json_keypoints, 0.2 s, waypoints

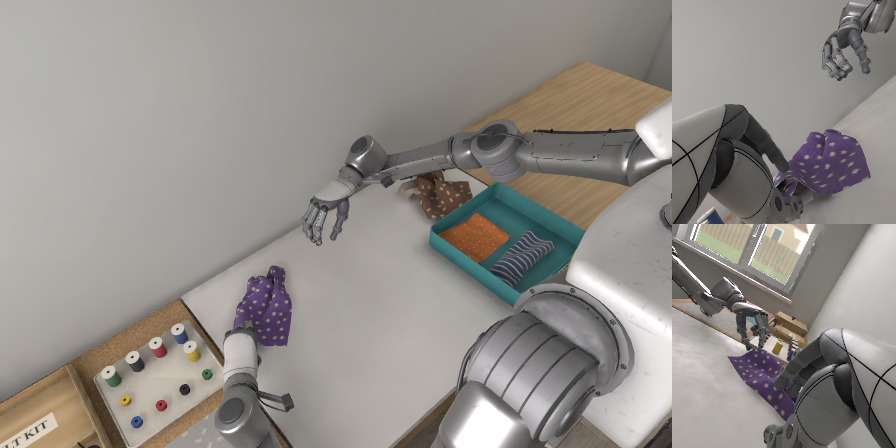R 693 76 903, -18 42 -89, 0 91 42, 39, tips 14 23 134, 25 78 136, 6 79 135, -11 80 132. L 599 362 840, 59 -32 -74, -65 34 -67, 17, tips 15 -28 134, 16 -74 136, 7 -47 80, -11 -44 72. Base. Camera -22 549 1783, 58 -41 -70, -62 -79 -5
{"right": {"points": [714.0, 26.0, 1009.7, 692.7, 49.1, 890.1, 692.7, 103.0, 915.3], "thumb": [14.0, 23.0, 133.9], "index": [24.5, 78.2, 135.6], "middle": [6.2, 79.1, 135.0], "ring": [-11.2, 79.6, 131.7]}, "left": {"points": [527.8, 400.1, 928.4, 587.2, 368.2, 827.5, 611.1, 355.6, 852.1], "thumb": [14.8, -27.7, 134.0], "index": [16.2, -73.7, 135.6], "middle": [7.0, -47.0, 80.4], "ring": [-10.6, -43.5, 71.5]}, "base": [0.0, 0.0, 0.000]}

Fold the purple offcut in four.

{"right": {"points": [714.2, 26.0, 1009.4, 692.8, 49.0, 889.8, 692.9, 103.0, 915.0], "thumb": [14.1, 23.0, 134.0], "index": [24.5, 77.8, 135.3], "middle": [6.2, 78.8, 135.4], "ring": [-11.2, 79.0, 131.6]}, "left": {"points": [528.3, 400.6, 928.3, 587.1, 368.2, 827.1, 610.9, 355.2, 851.7], "thumb": [14.7, -27.9, 134.0], "index": [15.9, -73.6, 135.3], "middle": [7.0, -47.1, 80.6], "ring": [-10.6, -42.7, 71.4]}, "base": [0.3, 0.0, 0.000]}
